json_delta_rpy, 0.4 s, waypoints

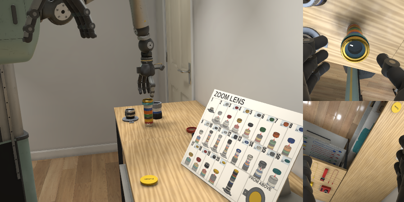R 515 45 1348, 0 0 -100, 0 100 0, 126, tips 0 -75 145, 23 74 147, 0 74 147, -23 74 147. L 29 687 1025, 0 -1 -100, 96 -29 0, 75, tips 0 46 145, 23 -46 146, 0 -47 147, -23 -45 146. Base. Camera 1231 -270 1363, -75 61 -24, 64 77 -5

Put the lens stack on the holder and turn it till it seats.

{"right": {"position": {"x": 0.1, "y": 0.3, "z": -0.4}, "rotation": {"roll": 0.1, "pitch": -0.1, "yaw": 0.0}}, "left": {"position": {"x": 3.9, "y": -6.7, "z": -8.2}, "rotation": {"roll": 0.5, "pitch": 0.5, "yaw": -0.5}, "thumb": {"thumb_x": 0.0, "thumb_y": 1.5, "thumb_z": 0.0}, "index": {"index_x": 0.0, "index_y": 1.4, "index_z": 0.0}, "middle": {"middle_x": 0.0, "middle_y": 1.5, "middle_z": 0.0}, "ring": {"ring_x": 0.0, "ring_y": 0.6, "ring_z": 0.0}}}
